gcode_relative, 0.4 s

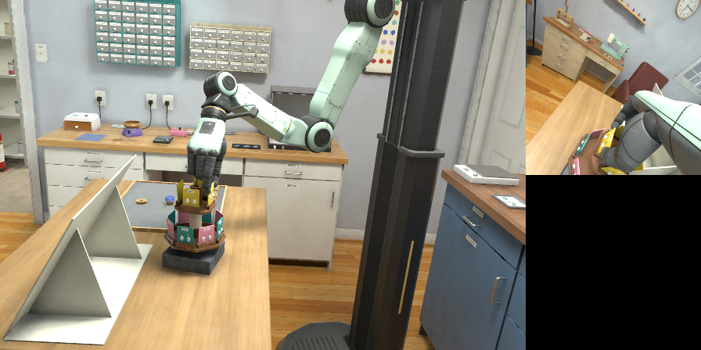R 553 268 221, -1 1 -100, 38 93 1, 23, tips 19 27 148, 20 85 150, 8 52 86, -13 49 76. Base. Camera 639 1329 601, -19 -93 -31, -98 18 6

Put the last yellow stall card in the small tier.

G91 G1 X0.6 Y0.6 Z-2.0 A0.0 B0.0 C0.0 S19.2
